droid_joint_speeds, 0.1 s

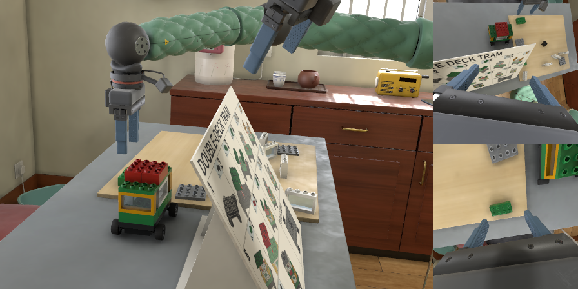R joints 96 15 -99 60 -82 86 -120, 998 -31 107, 0 0 -100, 28 96 0, 77. L joints 96 60 -72 103 105 -83 6, 789 305 349, 26 -43 -87, -67 -73 16, 110. Torso joints 602. Base. Camera 997 1031 440, -17 -94 -30, -99 16 5

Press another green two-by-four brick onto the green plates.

[-0.10, 0.04, -0.03, 0.04, -0.06, -0.10, 0.00, 0.30, 0.00, 0.00, 0.00, 0.00, 0.00, 0.00, -0.01, 0.00, 0.001, 0.000, 0.000, 0.00]
